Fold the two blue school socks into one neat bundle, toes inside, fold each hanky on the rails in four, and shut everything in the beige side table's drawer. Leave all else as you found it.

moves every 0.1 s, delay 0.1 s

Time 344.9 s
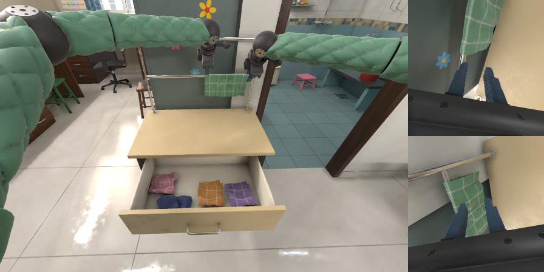C540 R556575457499577564502564423029e643530330 L506572465498583556501556417028e408518356 E500539

R500504536502501500500 L502510521
R498508531 L502509520
R499508522 L500508515
R499505515 L500505510
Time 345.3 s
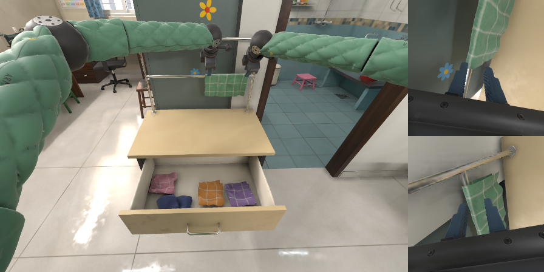C540 R557577472499575566501566425029e636533336 L508577474499583555502555417028e414522358 E500539

R499502506 L499501504
hold
hold
hold
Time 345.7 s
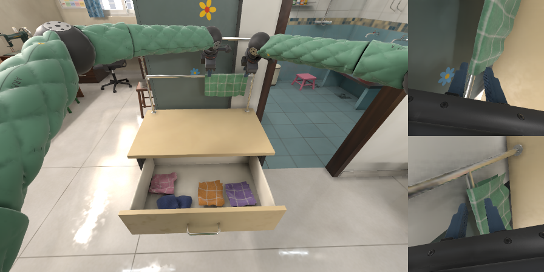C540 R557579475499575566501566425029e635533337 L508578476499583556502556417028e414523358 E500539

hold
hold
R498499500 L498499499
R497498499 L497498499
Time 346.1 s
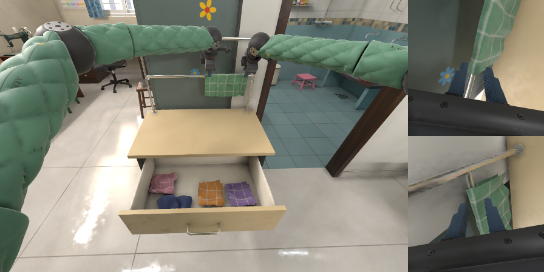C540 R557579475499575566501566425029e635533337 L508579476499583556502556417028e414523358 E500539

hold
hold
hold
R499500501 L499501500
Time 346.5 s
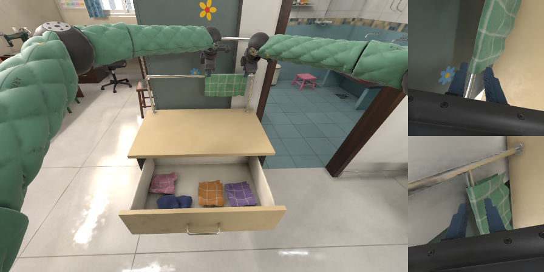C540 R556579475499575566501566425029e635533338 L507578476499583556502556417028e414523358 E500539

R498503503 L499503502
R498505505500499500500 L499506504
R498506506e488508509 L499506504
R499506506e487508510 L498507504
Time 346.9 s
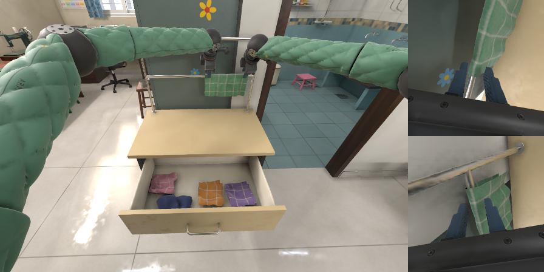C540 R556581478498575566501566425029e633534339 L507581478499583555502555417028e415525359 E500539

R498505506e486507510 L498506504
R498506506e486509510 L498507504
R498506506e486510510 L499506504
R498505505e487512510 L499506504
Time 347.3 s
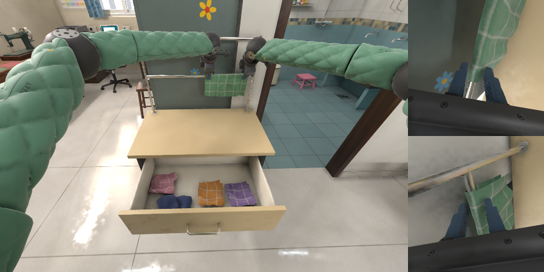C540 R556584481498575566501566425029e631535340 L507585480499583556502556417028e417528360 E500539

R498503503e488511509 L499504503
R499501501
L499499499
hold
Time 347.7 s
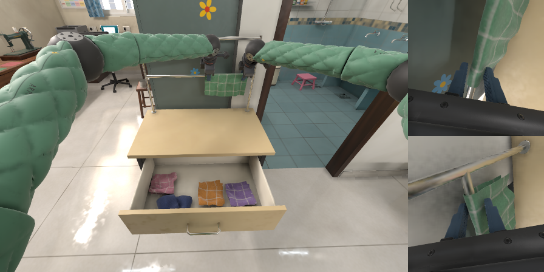C540 R556586482498575566501566425029e630536341 L507586481499583556502556417028e418529360 E500539

hold
hold
hold
R499498499500500500497 L499498499500500500497
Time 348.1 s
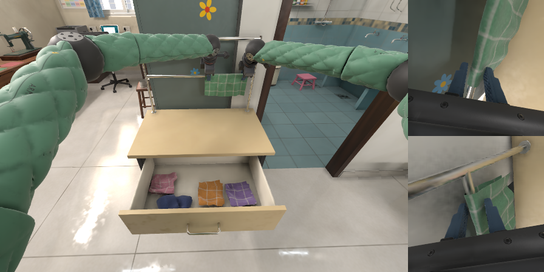C540 R556586482498575566501566425029e630536341 L507586481499583556502556417028e418529360 E500539

hold
L499498498
R499498498500500499497
L499498498500500500497
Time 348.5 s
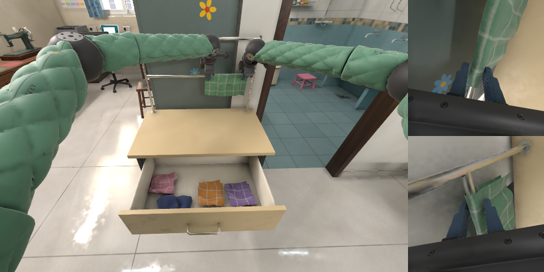C540 R556585482499575566501566425023e630536341 L507586481499583556502556417025e418529360 E500539

R498498499500500500497
L499498499500500500497
R499498499500500500497
hold
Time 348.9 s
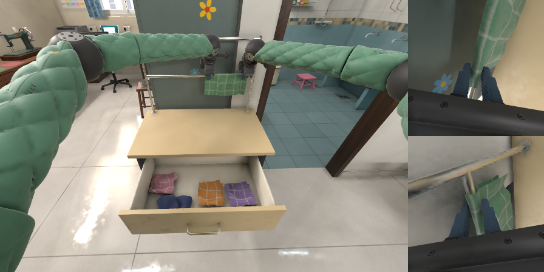C540 R556585482499575566501566425017e630536341 L507586481499583555501555417019e418529360 E500539

hold
R499498498500500500497 L499498498500500500497
hold
R499499498 L499499498500500500497
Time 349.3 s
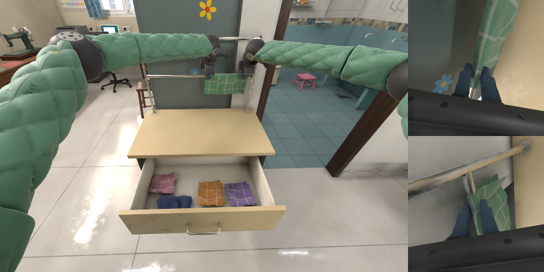C540 R556585482498575566501566425016e630536341 L507586481499583555501555417017e418529360 E500539

hold
hold
hold
R499499498500500500497
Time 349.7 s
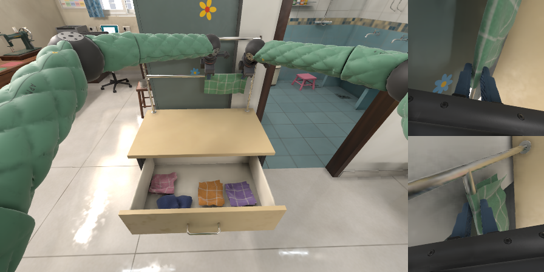C540 R556585482498575566501566425016e630536341 L507586481499583556501556417016e418529360 E500539

hold
L499499499
R499498499
hold
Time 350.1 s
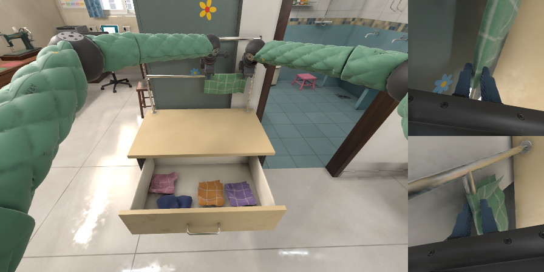C540 R556585482498575566502566425016e630536341 L507586481499583555501556417016e418529360 E500539

L499498499
hold
hold
hold
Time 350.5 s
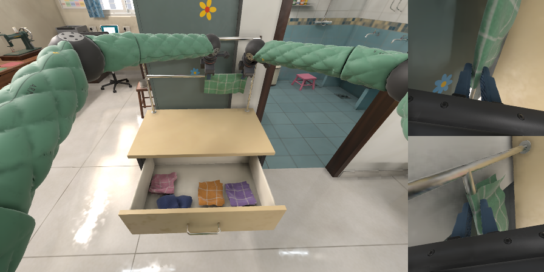C540 R556585482498575566501566425016e630536341 L507586481498583555501555417016e418529360 E500539

hold
R499497498 L499497498
R499496497 L499496497
R499495496 L499495497
R499494496 L499494496
R499494495 L499493495
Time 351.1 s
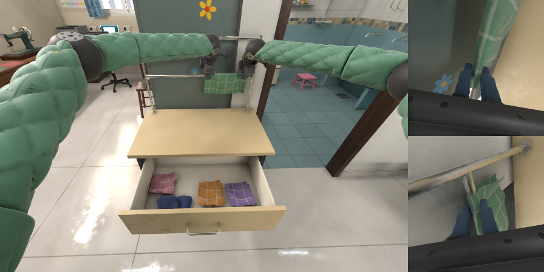C540 R556585482498575566502566425016e630536340 L507586481499583555501555417016e417528359 E500539

R499493494 L499493495
R499493494 L499493496
R499493495 L499494496
hold
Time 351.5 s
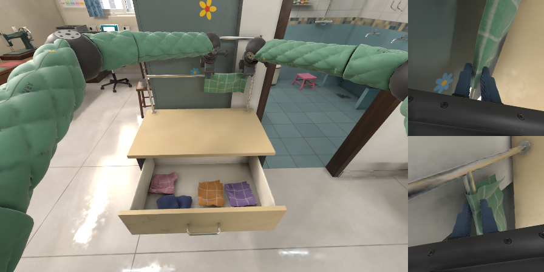C540 R556584481498575566502566425016e631535340 L507584480499583555501555417016e417527359 E500539

R499495496 L499496497
R499495496 L499495497
R499495496
R498495496 L499495496
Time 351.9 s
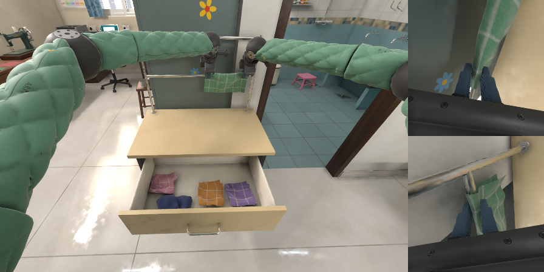C540 R556584480498575566501566425016e631535339 L507584479499583555502555417016e417527359 E500539

R498495496 L499494496
R498494496
R499494496 L499495497
R499495496 L499496497
